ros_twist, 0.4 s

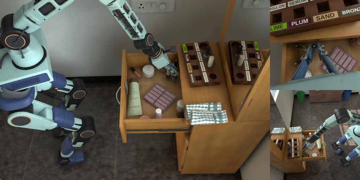R 661 -138 710, 51 -8 -85, -14 -99 1, 17. Base. Camera 282 -912 1817, 12 55 -83, 95 -30 -6

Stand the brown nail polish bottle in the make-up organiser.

twist: {linear: {x: -0.035, y: -0.026, z: 0.134}, angular: {x: 0.01, y: 0.01, z: 0.00}}
gripper: {position: 0.010}
cmd_vel: {linear: {x: 0.000, y: 0.000}, angular: {z: 0.000}}
